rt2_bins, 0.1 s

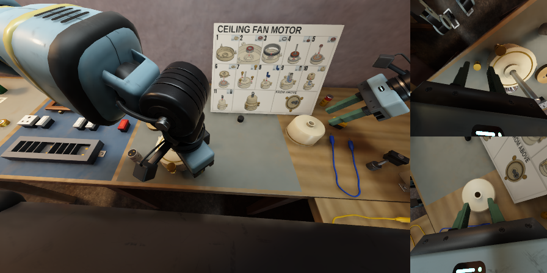R 521 -371 933, 12 49 -86, 97 -24 0, 40. L 338 48 918, 0 0 -100, 76 66 0, 40. Base. Camera 203 5 1244, 57 4 -82, 6 -100 0

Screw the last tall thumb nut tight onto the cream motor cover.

0 128 128 128 128 128 128 161 132 124 120 128 128 128 161 128 128 128
